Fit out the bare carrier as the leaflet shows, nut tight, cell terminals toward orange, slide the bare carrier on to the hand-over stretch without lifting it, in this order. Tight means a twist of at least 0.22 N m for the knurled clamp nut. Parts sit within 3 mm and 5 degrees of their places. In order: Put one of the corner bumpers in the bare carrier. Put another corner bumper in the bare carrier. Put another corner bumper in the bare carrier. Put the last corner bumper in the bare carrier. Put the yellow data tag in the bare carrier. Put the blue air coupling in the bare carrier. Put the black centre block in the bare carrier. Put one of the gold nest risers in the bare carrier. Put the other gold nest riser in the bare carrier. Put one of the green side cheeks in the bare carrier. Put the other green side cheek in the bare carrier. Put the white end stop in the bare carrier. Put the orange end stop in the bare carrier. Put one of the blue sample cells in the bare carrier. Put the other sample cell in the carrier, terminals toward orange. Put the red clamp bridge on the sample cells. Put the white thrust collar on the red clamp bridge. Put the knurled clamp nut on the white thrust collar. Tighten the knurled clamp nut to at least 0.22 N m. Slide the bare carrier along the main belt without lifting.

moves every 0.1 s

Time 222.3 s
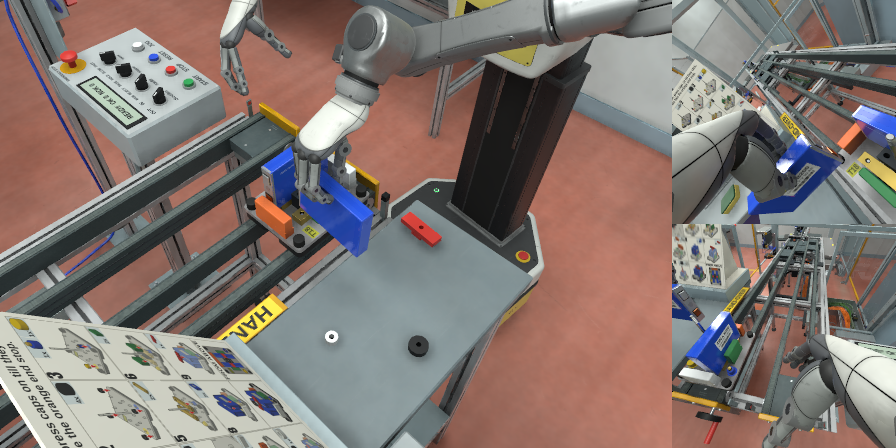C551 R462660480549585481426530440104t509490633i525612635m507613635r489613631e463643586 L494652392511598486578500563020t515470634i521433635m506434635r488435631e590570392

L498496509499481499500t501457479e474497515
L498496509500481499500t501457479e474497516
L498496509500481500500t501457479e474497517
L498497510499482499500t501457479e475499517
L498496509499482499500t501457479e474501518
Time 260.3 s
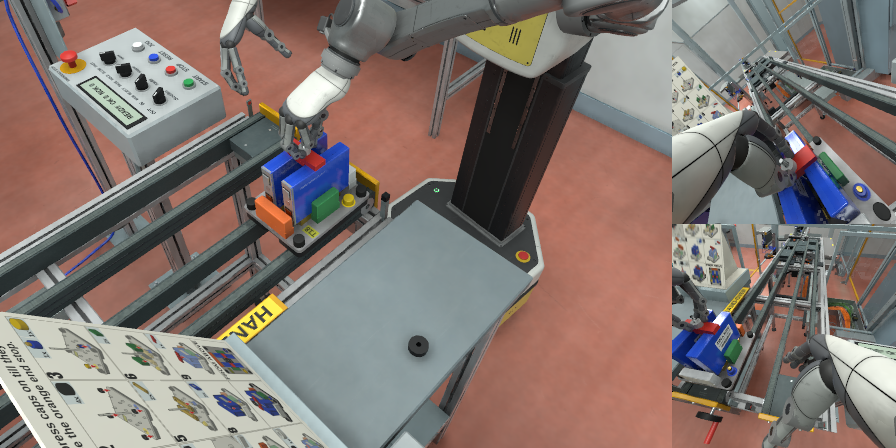C551 R462660480549585481426530440104t509490633i525612635m507613635r489613631e463643586 L485659423499600500577501564015t516465634i527433636m507434635r489454560e577569401

Li500499500m500499500
Lt500501500m500499500
L502497500t499504500i500497500m500496500
L503492497t499507500i499493500m500492500r500502504
L507488492t500502500i499498500m500497500r500502505
L514490481500498500500t500503500i499497500m500497500r500501506
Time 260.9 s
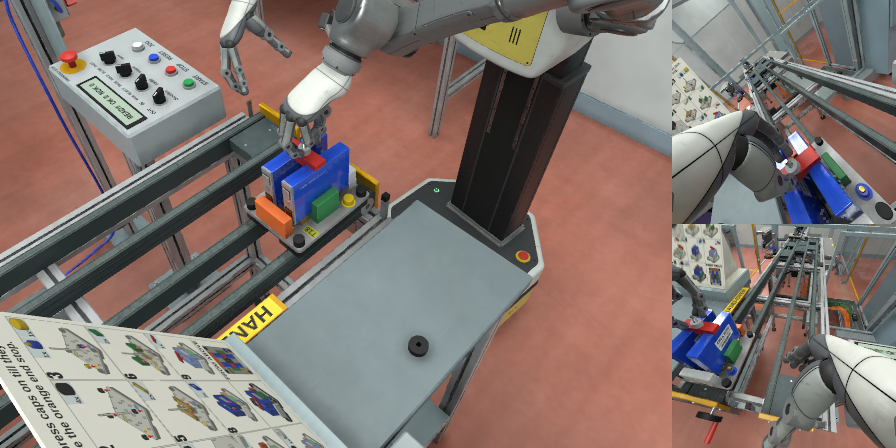C551 R462660480549585481426529440104t509490633i525612635m507613635r489613631e463643586 L486657422499600500577501564026t515470634i526427636m507427635r489455563e579568400

L521493470500497500500t499505500i500496500m500496500r500501506e522498487
L526497461500496500500t498509500i500492500m500492500r500501505e528499484
L528498457500496500500t499509500i500492500m500492500r500501504e531502483
L529500457500496499500e531504483
L528500457500496499500m500497500r500500502e531505485
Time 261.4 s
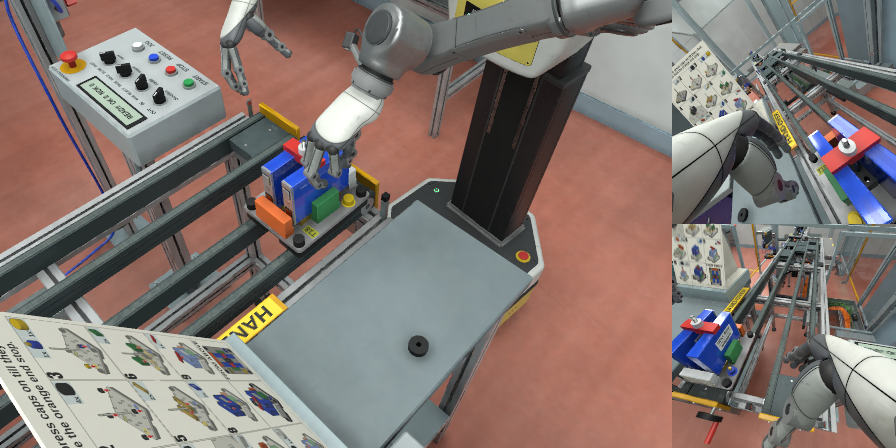C551 R462660480549585481426530440104t509490633i525612635m507613635r489613631e463643586 L498655402500600500572500569043t514479634i526419636m507419635r489457570e595567391

L528503457500495500500m500499500e530507486
L528507457500495500500e528510486
L528513459500496500500e525513486
L526519461500496500500e521516487
L525525463500496500500e517519487
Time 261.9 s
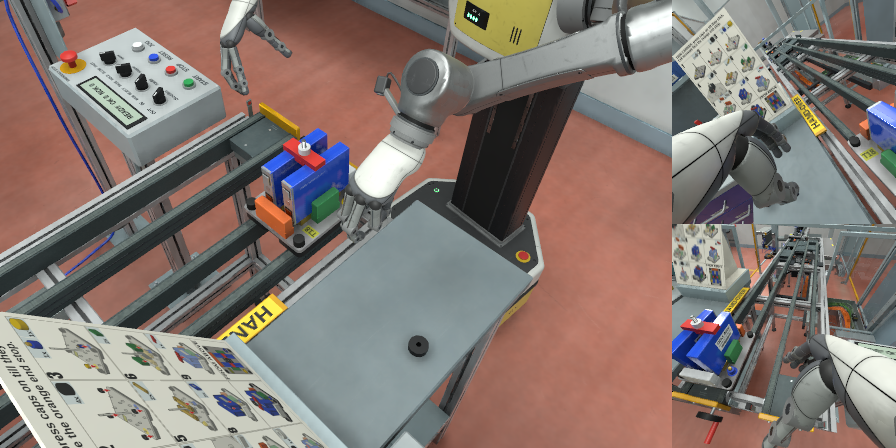C551 R462660480549585481426529440104t509490633i525612635m507613635r489613631e463643586 L512661379500600500566500575045t514480634i526419636m507418635r489457571e611573384

L523528465500496500500e515522487
L524530465499496500500e513523488
L524530465499497500500e513522490
L523530466500497500500e515528488
L522529467500496501500e515531488
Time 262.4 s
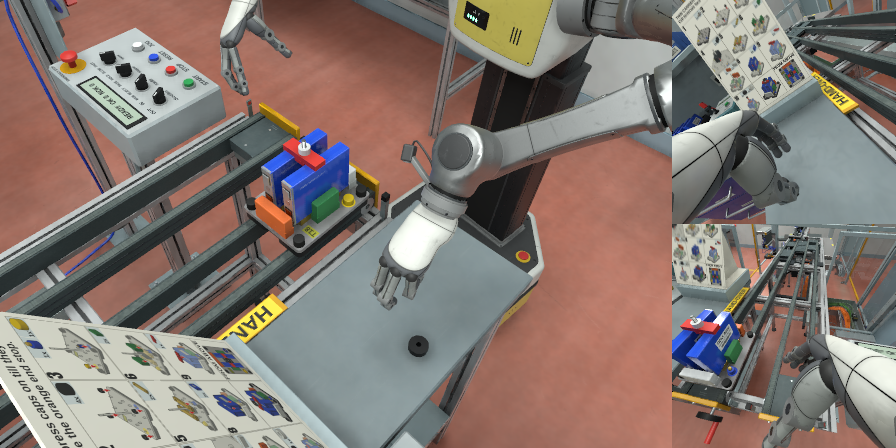C551 R462660480549585481426529440104t509490633i525612635m507613635r489613631e463643586 L524677360500600500562500579045t514480634i526419636m507418635r489457571e620585377

L521527470500496501500e511523492
L518525474e506517495
L514520480499498500500e502514496
L510516487e501514496
L505512495e498511497
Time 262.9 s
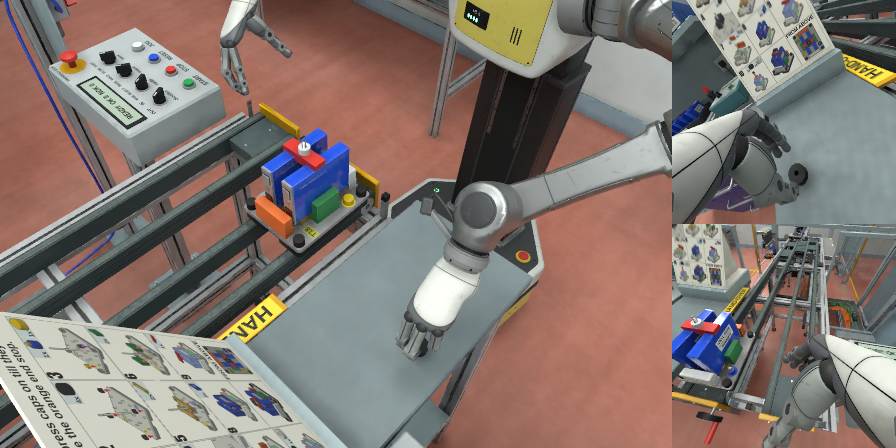C551 R462660480549585481426529440104t509490633i525612635m507613635r489613631e463643586 L532690347500600500558500582045t514480634i526419636m507418635r489457571e625594374

L502509499
hold
hold
hold
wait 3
L500499501
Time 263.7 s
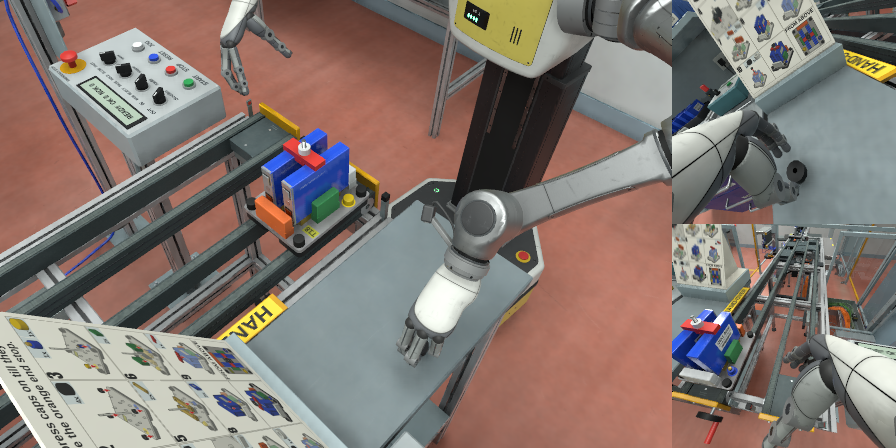C551 R462660480549585481426529440104t509490633i525612635m507613635r489613631e463643586 L532692346500600500558500582045t514480634i526419636m507418635r489457571e624596374

hold
hold
L500505501
L499511501500499500500
L499513501
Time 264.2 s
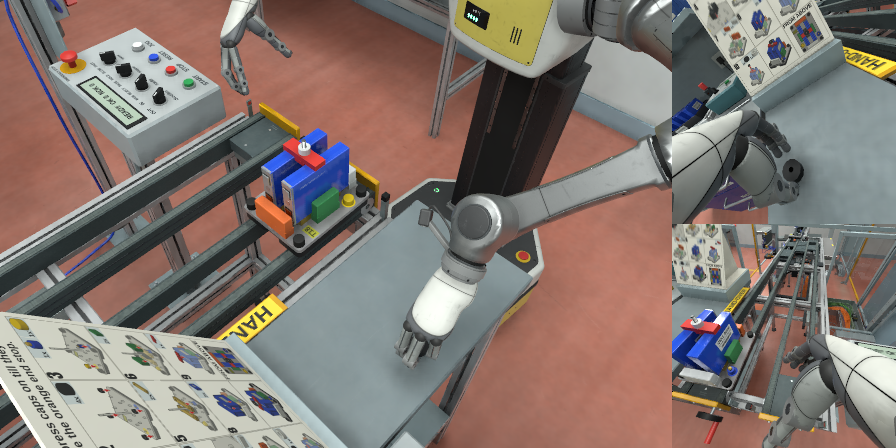C551 R462660480549585481426529440104t509490633i525612635m507613635r489613631e463643586 L531695346500600500557500582045t514480634i526419636m507418635r489457571e623597373

L500510501
L501507501
L501505501
hold
hold
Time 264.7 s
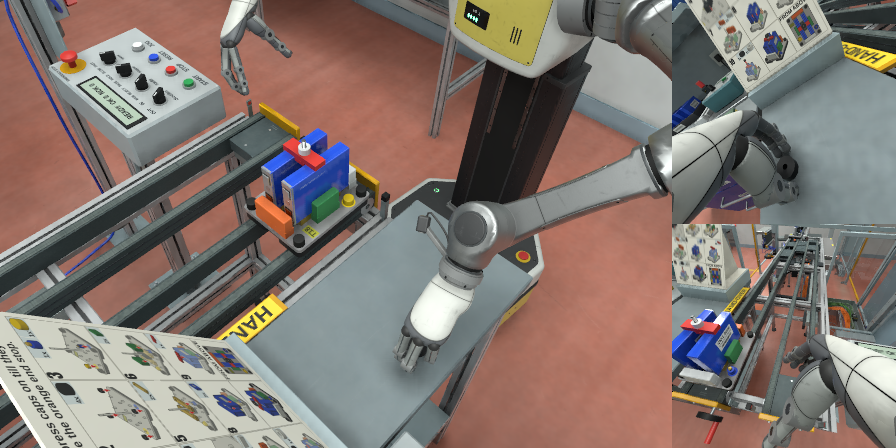C551 R462660480549585481426529440104t509490633i525612635m507613635r489613631e463643586 L531699346500600500557500582045t514480634i526419636m507418635r489457571e622600373

hold
Lt501497500i500504500m500504500
Lt501495500i500506500m500505500
Lm500505500
Lt501496500i500506500m500505500
Lt501497500i500506500m500505500
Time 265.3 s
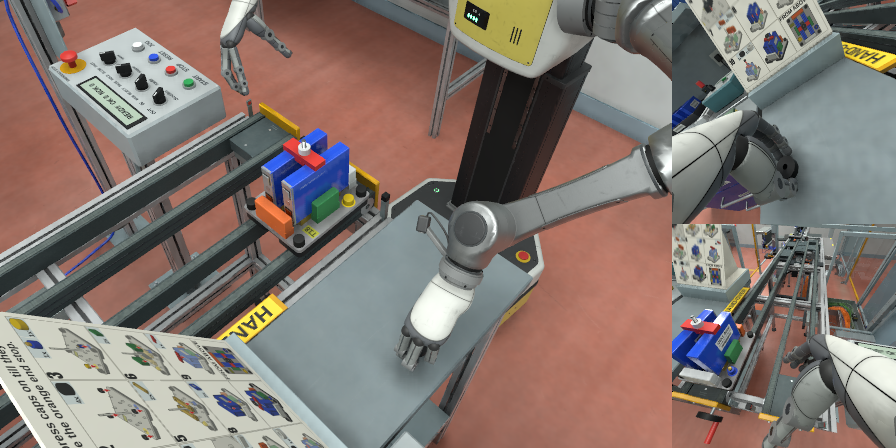C551 R462660480549585481426529440104t509490633i525612635m507613635r489613631e463643586 L531699346500600500557500582033t514475634i526426636m507425635r489457571e622600373

Lt500497500i500506500m500505500
Lt500497500i500506500m500505500
Lt501496500i500506500m500505500
Lt500498499i500502499m500501499
Lt501491498i499504498m500503498r500500498
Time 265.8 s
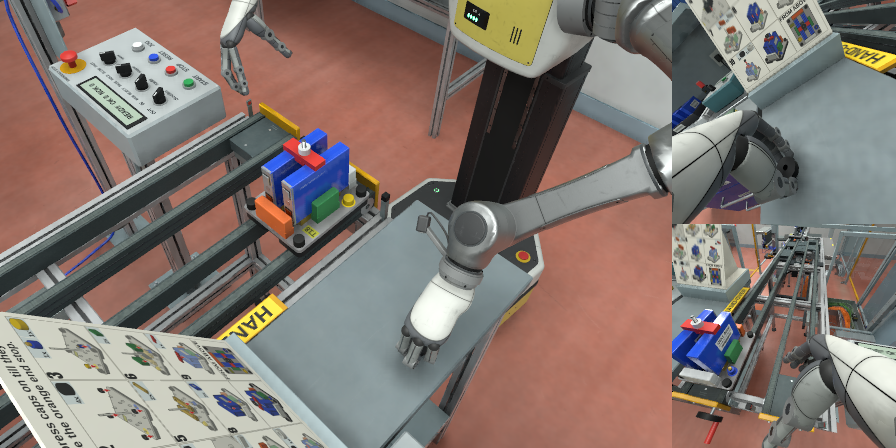C551 R462660480549585481426529440104t509490633i525612635m507613635r489613631e463643586 L531699346500600500557500582027t515474634i526432636m507429635r489457571e622600373

Lt501484496i498506497m500506497r500500497
Lt501482496i498508498m499507498r500500497
Lt501483496m499508497r500500497
L500495501t501484496i499509498r500500497
L499488503500499500500t501485496r500500497
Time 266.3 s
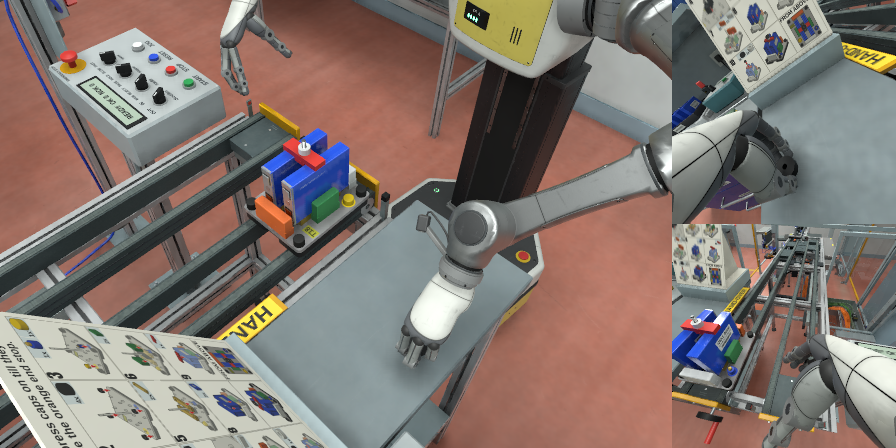C551 R462660480549585481426530440104t509490633i525612635m507613635r489613631e463643586 L531698347500600500557500582024t515471634i526432636m506429635r489457566e622600373

L497480508500497500500t501484496r500500497
L492473515500495500500t501484496r500499497e491484504
L487468522500492500500t501484496r500499497e484479506
L483464526500490500500t501484496r500499497e479476508
L482462529500489499500t501484496r500499498
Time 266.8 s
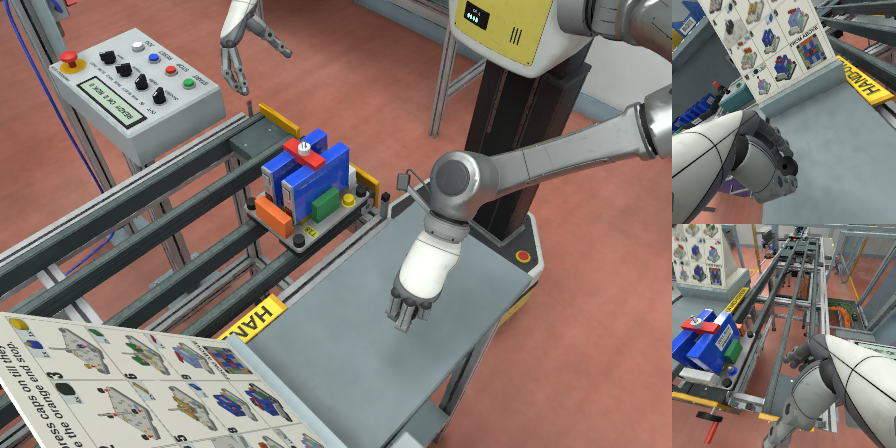C551 R462660480549585481426530440104t509490633i525612635m507613635r489613631e463643586 L525682356499600500545500589024t515472634i526432636m506430635r489455562e618591375

L482461530500489499500t500484496r500499498
L483461530500488499500t500484496r500498499
L482461530500488499500t500484496
L481461530500489499500t500484496e470475516
L482461530500489500500t500484496e470475518
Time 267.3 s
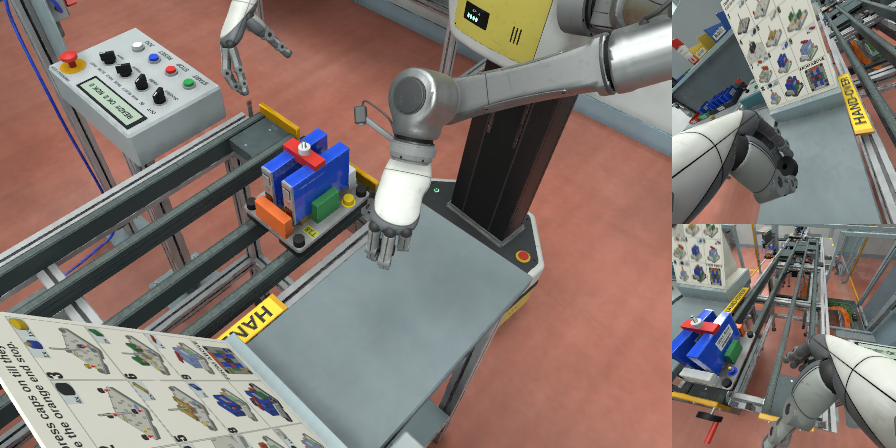C551 R462660480549585481426530440104t509490633i525612635m507613635r489613631e463643586 L515662372500600500525500597024t515472634i526432636m506430635r489453560e606578382

L481462531500488500500t500484496e469477520
L480465532500487499500t500484496e466480522
L478470535500486499500t500484496e461483525
L476477539500485499500t500484496e456487527
L474486542500484499500t500484496e452491530
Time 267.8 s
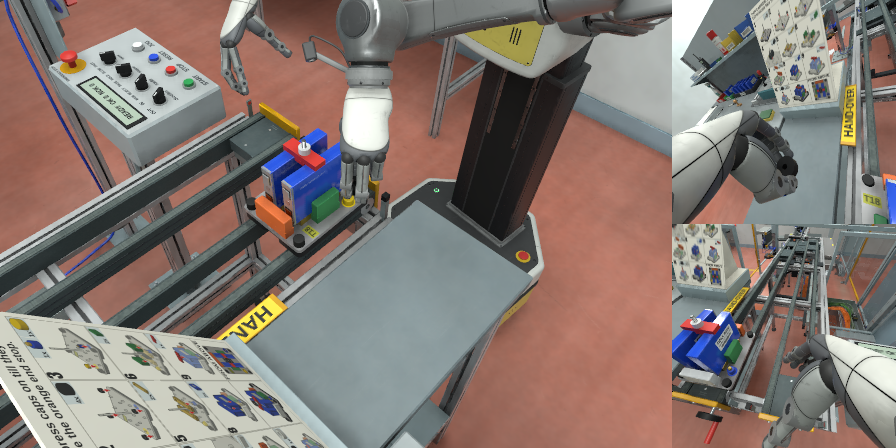C551 R462660480549585481426529440104t509490633i525612635m507613635r489613631e463643586 L504647391500600500500500600024t515472634i526432636m506430635r489453560e589567394

L473493543500483500500t500484496e451496532
L473497544500483500500t500484496e451501534
L474498543500483500500t500484496e453505535
L476499541500484500500t499484496e457508535
L478500537500486500500t499484496e462510534
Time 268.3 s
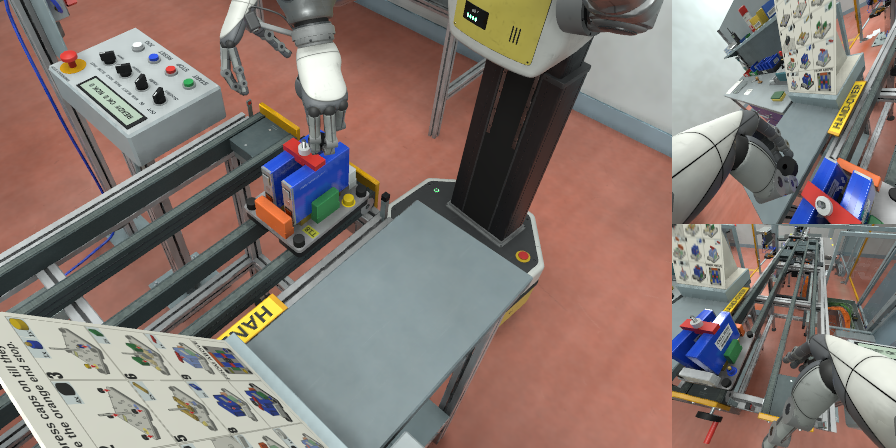C551 R462660480549585481426530440104t509490633i525612635m507613635r489613631e463642586 L489646414500600500469500595024t515472634i526432636m506430635r489453560e565567413

L482502531500488500500t499484496m500507498e468511530
L487504524500491500500t499484496
L492506515501495500500t499484496
L497508506501498500500t499484495
L501507501t499484495
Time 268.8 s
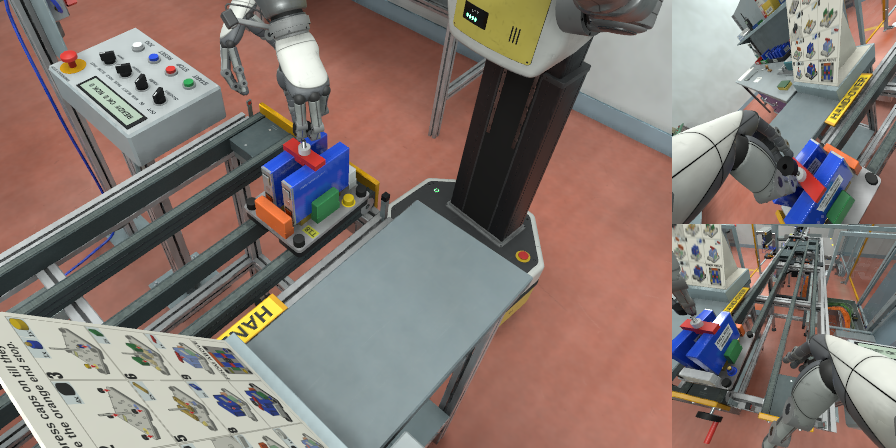C551 R462660480549585481426529440104t509490633i525612635m507613635r489613631e463643586 L483649423500600500458500591024t515471634i526432636m506429635r489453560e555571423

Lt499484496
Lt499484496m500508497
L502499500t499484496
Lt499484496
Lt499484496
L502499499t499484496
L503499498t499484496
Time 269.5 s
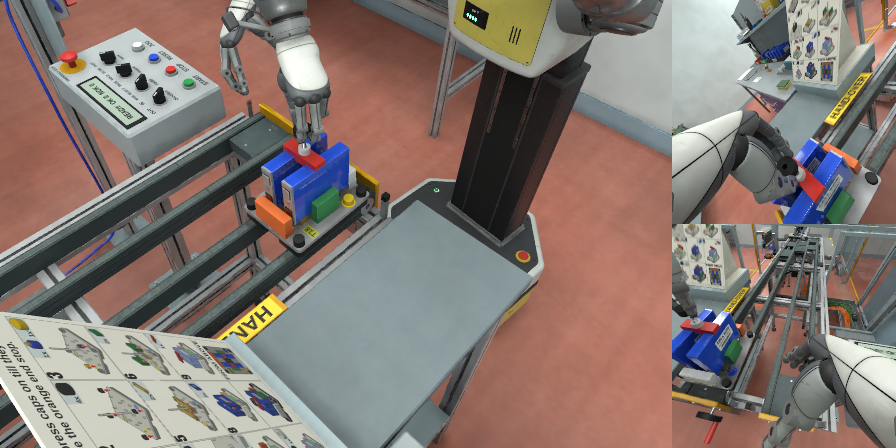C551 R462660480549585481426529440104t509490633i525612635m507613635r489613631e463643586 L484650423500600500458500591024t515472634i526432636m507430635r489453560e555572422

Lt499484496
Lt499484496
Lt498484496
Lt498484496
Lt498484496
L502501500t498484496
L501502499t498484496
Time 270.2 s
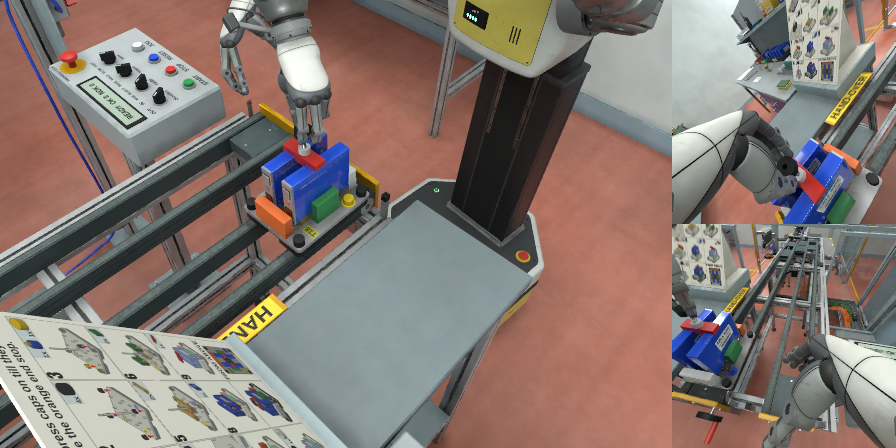C551 R462660480549585481426529440104t509490633i525612635m507613635r489613631e463643586 L484650423500600501458500591024t515472634i526432636m507430635r489453560e555572422

L501504499t498484496
L502504500t498484496
L502505500t498484496
L502504500t498484496
L502504500t498484496
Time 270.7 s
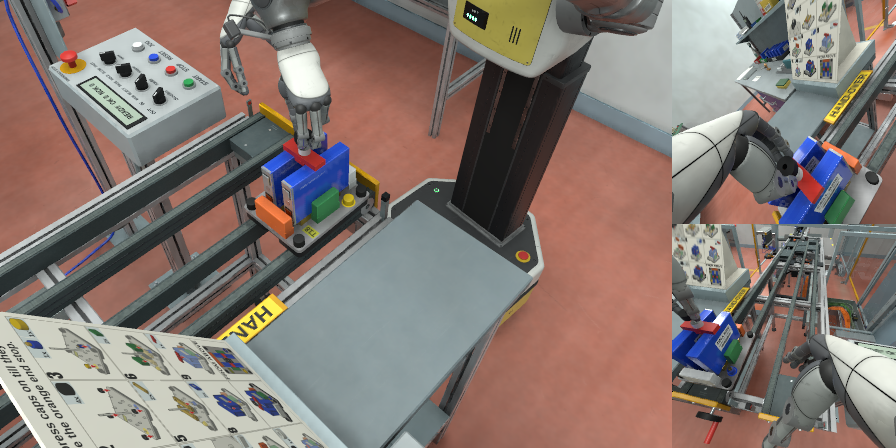C551 R462660480549585481426529440104t509490633i525612635m507613635r489613631e463643586 L484653423500600501458500591024t515472634i526432636m507430635r489453560e554573422

L502505500t498484496
L502505500t498484496
L501505500t498484496
Lt498484496
L502499500t498484496m500507498
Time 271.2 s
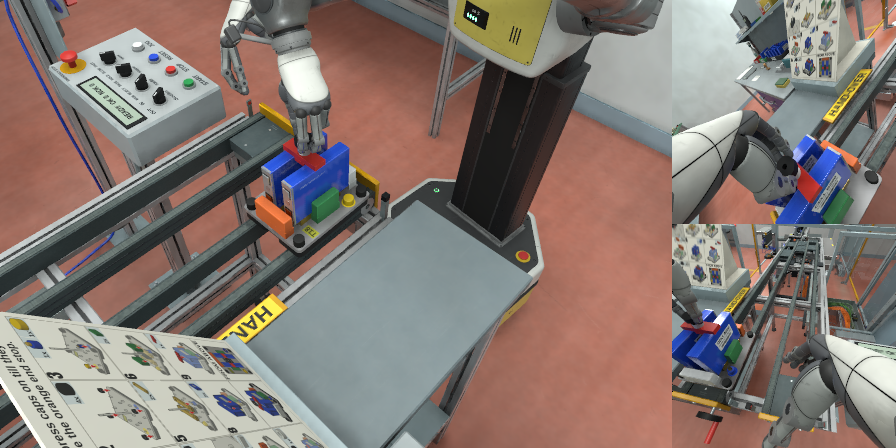C551 R462660480549585481426529440104t509490633i525612635m507613635r489613631e463643586 L484655423500600500458500591024t515472634i526432636m507430635r489453560e554575421

Lt498484496
Lt498484496
Lt498484495
Lt498484495
Lt498484496
L502499500500501500500t498484496
L502499500500518501500t498484496
L502499500500540501500t498484496
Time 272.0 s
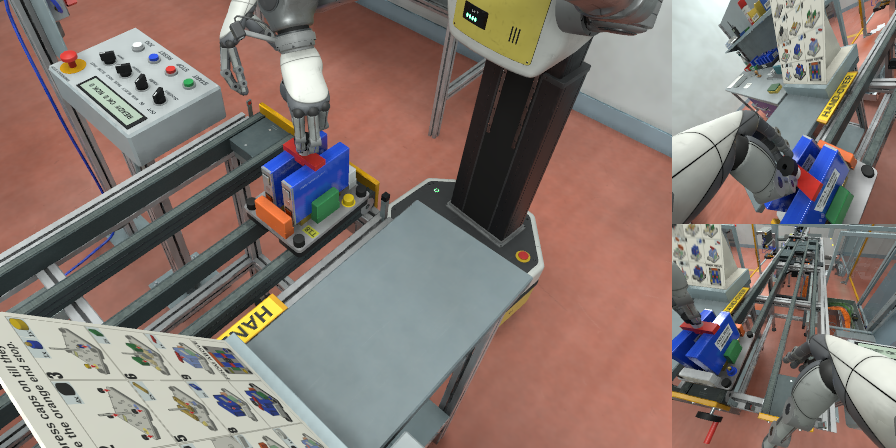C551 R462660480549585481426530440104t509490633i525612635m507613635r489613631e463643586 L484655423500600500476500597024t515472634i526432636m507430635r489453560e555574420

L502499499500552501500t498484496
L502500499500555500500t498484496e533496466
L502500499500555500500t498483496
L502499499501555501500t498486497i499506498m500505498e539506462
L503499499501555501500t499494499i499503499m500502499
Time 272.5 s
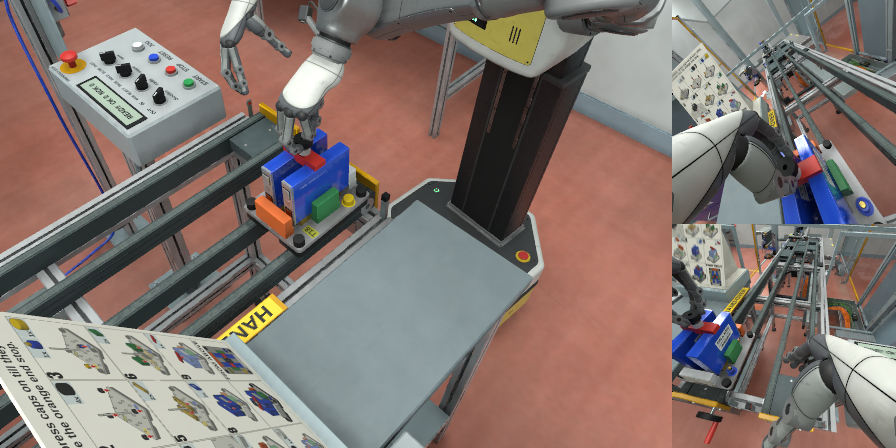C551 R462660480549585481426529440104t509490633i525612635m507613635r489613631e463643586 L483655423501600500570500572025t515472634i526433636m507430635r489453560e573572402

L503500499501554501500t500500499i500499500m500499500
L503499498501537501500t500501500e524511479
L502499498501515501500t500501500
L501499499t500501500i499500500m500499500
Lt500502500i499499500m500498500
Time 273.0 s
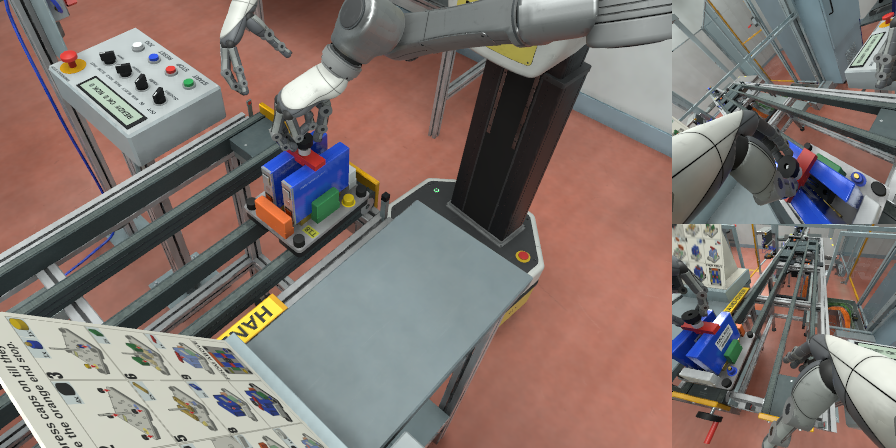C551 R462660480549585481426529440104t509490633i525612635m507613635r489613631e463643586 L484655423500600500594500535030t514475634i526430636m507428635r489453560e584575392

Lt499505500i500493500m500493500r500501502
Lt499509500i500486499m500490500r500502505
Lt498510500i500485499m500489500r500501506
Lt499508500i500489500m500490500r500501506
Li500495500r500501505
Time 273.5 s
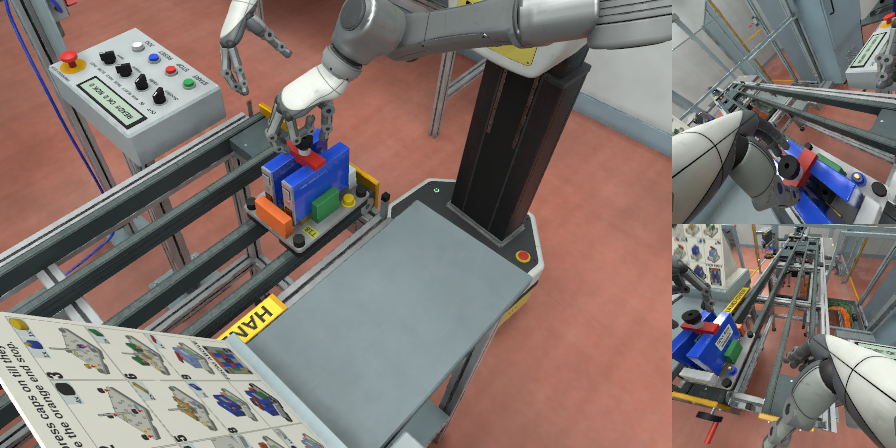C551 R462660480549585481426529440104t509490633i525612635m507613635r489613631e463643586 L484655422500600500593500536056t513486634i526413635m507414635r489455568e584575392

Lt500501500r500502504
Lt500499500r500501503
hold
hold
L508499503
L514499506
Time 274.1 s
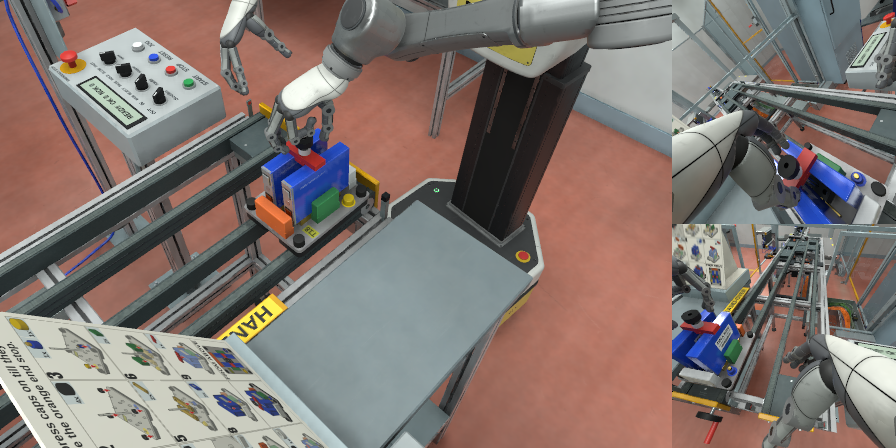C551 R462660480549585481426530440104t509490633i525612635m507613635r489613631e463643586 L485655423500600500593500536057t513486634i526413635m507412635r489457571e585575392

L510499513499498500500
L501499520499495500500
L500500524500493500500
L507500524500493500500m500503499e487495511
L517499516500493500500m500504499e497493506
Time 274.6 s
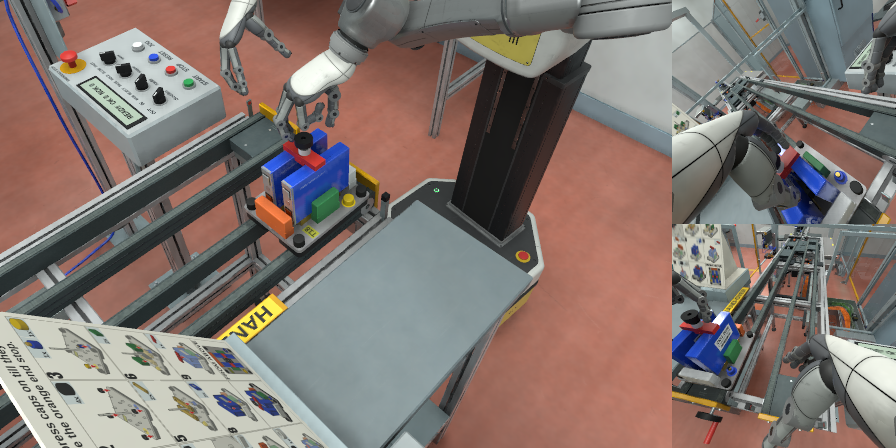C551 R462660480549585481426530440104t509490633i525612635m507613635r489613631e463643586 L487655433500600499590501544058t513486634i526413635m507410636r489457571e581573395

L523499507500493500500
L522499495500492500500
L518500485500492499500m498503500
L515501479501492499500
L513503478501492499500m498496502
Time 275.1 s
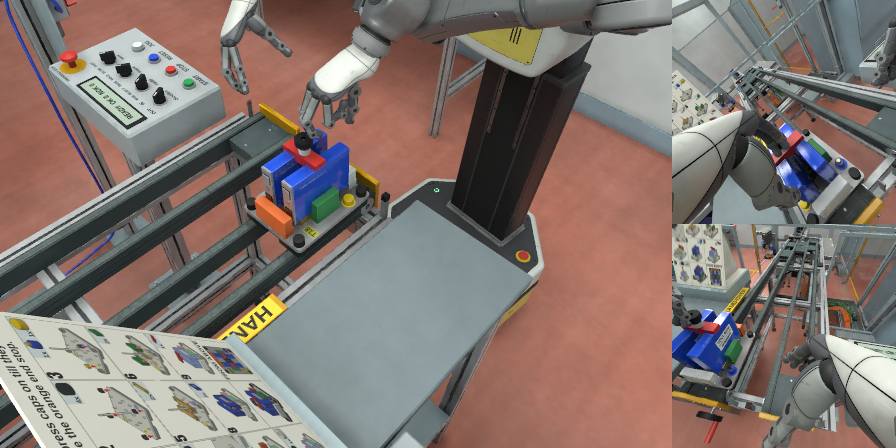C551 R462660480549585481426529440104t509490633i525612635m507613635r489613631e463643586 L497654431499600499583501555054t513486634i526414635m507417634r489457571e586572393

L505502477500492499500m499496501
L496501478500492499500m500498500e498500501
L486500484500492500500i500494501
L479500492500492500500i500493501
L478500503500492500500
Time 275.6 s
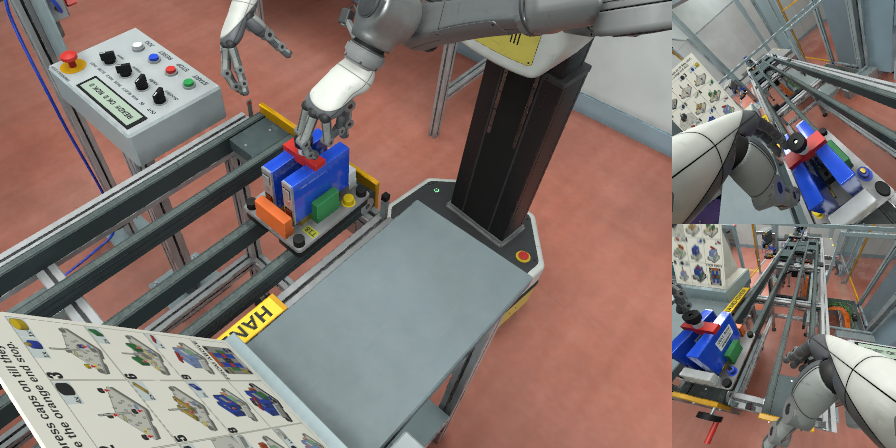C551 R462660480549585481426530440104t509490633i525612635m507613635r489613631e463643586 L493655422500600500574500567057t513486634i525412636m506413635r489457571e584572394

L480499513500493500500
L482498518499493500500i500501499
L483498520499493500500i500502499e472499521
L490499521500493501500e476498520
L498500523500493501500m501503500
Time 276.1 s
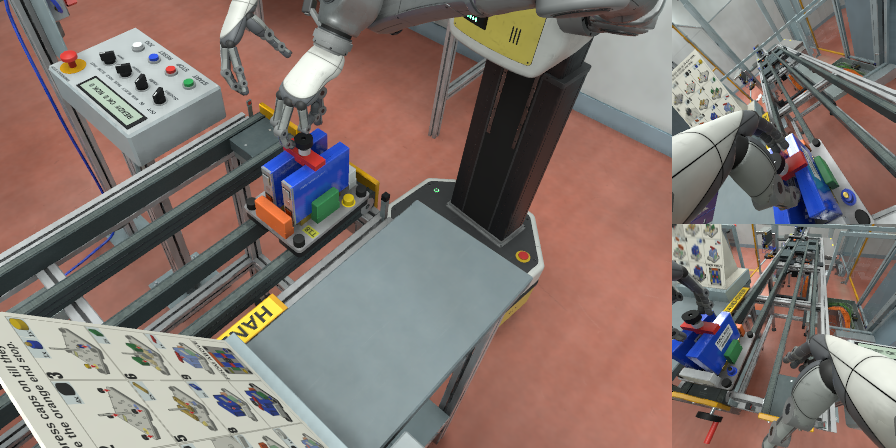C551 R462660480549585481426530440104t509490633i525612635m507613635r489613631e463642586 L483655431500600500565500576058t513486634i525412635m506411635r489457571e571572404

L509500520500493500500
L518499515500493500500m500505499
L522498504500493500500
L523499493500492500500m498505499
L524501486500491500500
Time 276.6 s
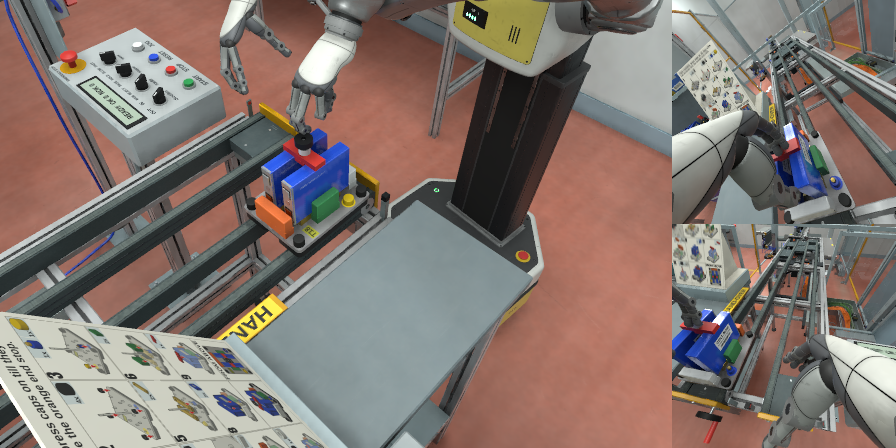C551 R462660481549585481426529440104t509490633i525612635m507613635r489613631e463642586 L490654437499600499555501584054t513486634i525412635m508418634r489457571e570569406

L522502484500492499500m498497501e509497495
L514502481501492499500m499496502e507499496
L505501478501492499500i500496501m500497501
L494500479500492499500i500494501
L484500483500492500500i501494501
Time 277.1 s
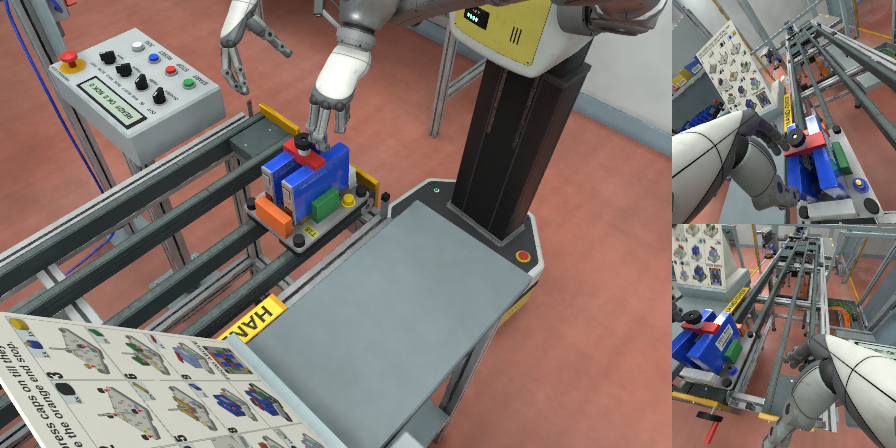C551 R462660480549585481426529440104t509490633i525612635m507613635r489613631e463643586 L495655427500600500542500591055t513486634i525415635m507413636r489457571e574569404

L478500493500492500500i501495500
L477499502500493500500i501498500
L477499508499493500500i500501500
L478499509499493500500
L483499514500493501500i500502500e477505521
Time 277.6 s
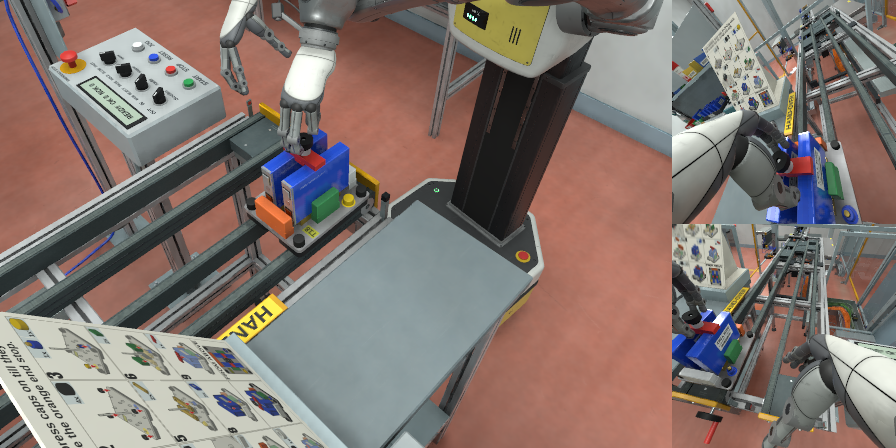C551 R462660480549585481426529440104t509490633i525612635m507613635r489613631e463643586 L482655428501600500529500596058t513486634i526411636m506411636r489457571e563572411

L489499520500493501500e480502522
L500498521500493501500i500501500m500503499
L510499520500493501500
L518499512500493500500m499504499
L524499503500492500500m498505499
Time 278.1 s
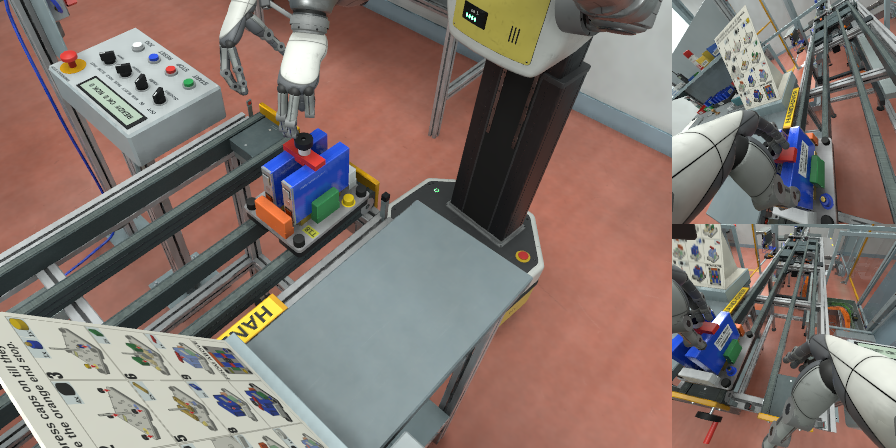C551 R462660480549585481426530440104t509490633i525612635m507613635r489613631e463642586 L481655438499600500517500599056t513486634i526413636m509414635r489457571e557571419

L528500496500491499500
L526502493501492499500m498497501
L520502488501492499500m499496501
L514501482500492500500i499495500
L504501478500492500500i500493500m500498501
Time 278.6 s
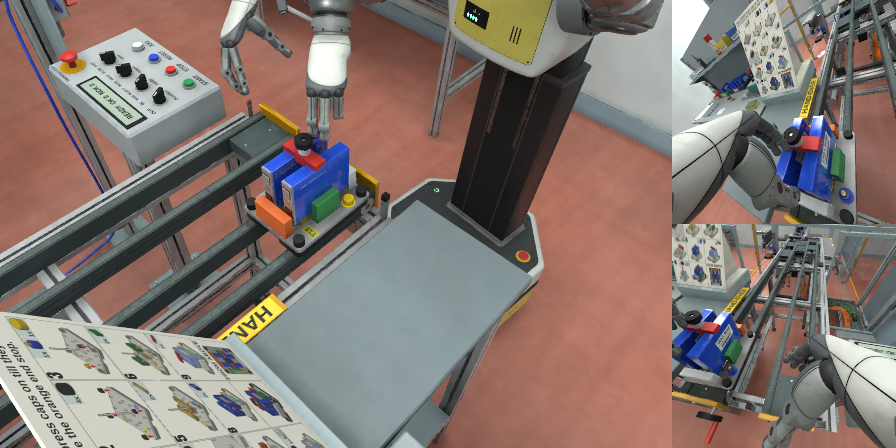C551 R462660480549585481426529440104t509490633i525612635m507613635r489613631e463643586 L492655434499600499503501600053t513486634i525418635m506414635r489457571e562569415

L494501477501492499500i501492500
L484500482501492499500i501493500e489509506
L477499490500493500500i502495500
L475499497499493500500i500501500
L476499499499493501500
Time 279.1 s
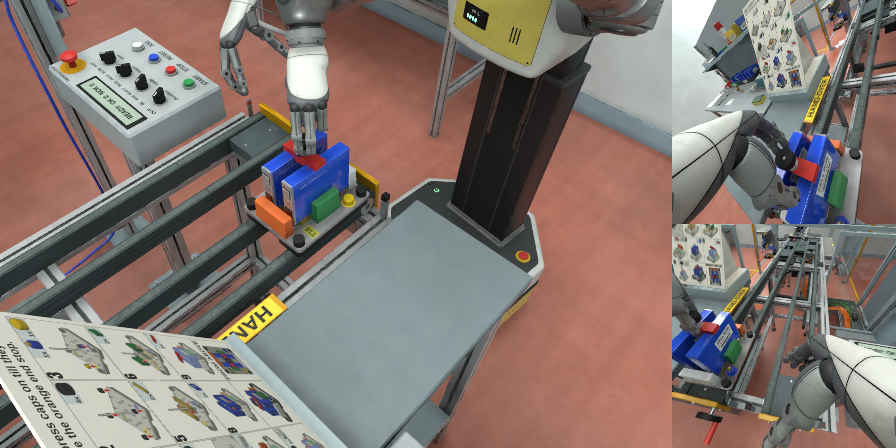C551 R462660480549585481426530440104t509490633i525612635m507613635r489613631e463643586 L482655426501600500488500599058t513485634i526410635m506412636r489457571e556573419

L479499504500493501500i500503500
L483499512500493501500m501502499
L491499518499493501500i500501500m501503499
L500499522499493501500m500504499
L511499518500493501500
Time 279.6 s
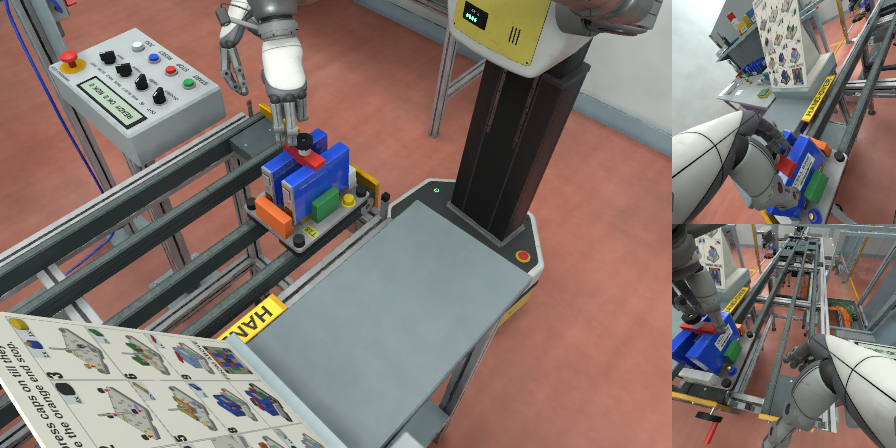C551 R462660480549585481426530440104t509490633i525612635m507613635r489613631e463643586 L474655433500600500475500597058t513486634i526413635m509410635r489457571e548577428

L520499513500493500500m498505499
L527500508500492500500
L527501504501491500500m498497501e504494498
L523502496501491500500m498496501
L520501488501492499500m499498501
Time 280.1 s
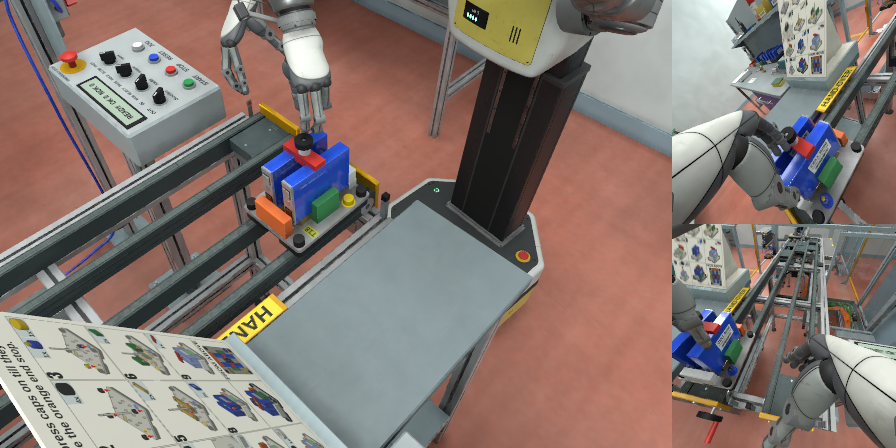C551 R462660480549585481426529440104t509490633i525612635m507613635r489613631e463643586 L485655437499600499462500593053t513486634i525418635m507415635r489457571e551573427

L513501481501492499500i500493501m500498501e505498493
L504501475501492500500i501492501e501497501
L493500476500493500500i501492500e495503506
L485499481500493500500
L490499485500495500500i501500500
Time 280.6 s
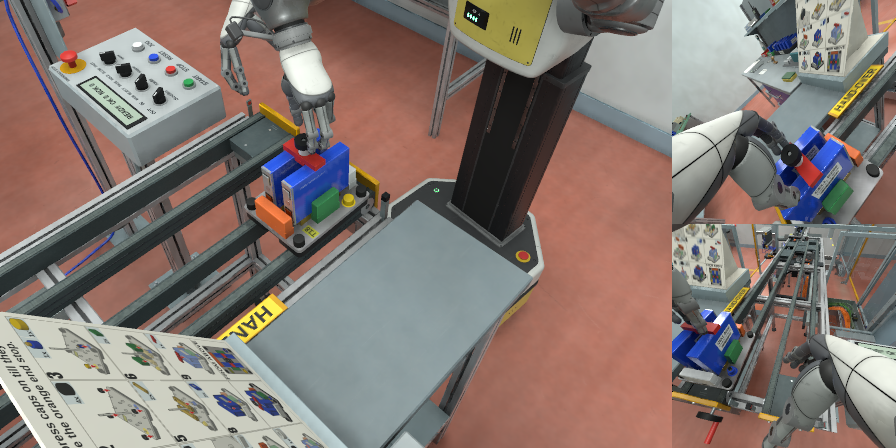C551 R462660480549585481426529440104t509490633i525612635m507613635r489613631e463643586 L484656427500600500450500586058t513485634i526410635m507413636r489457571e551573427

L502500486i500503500
L508499490
L506499496
L503499499
hold
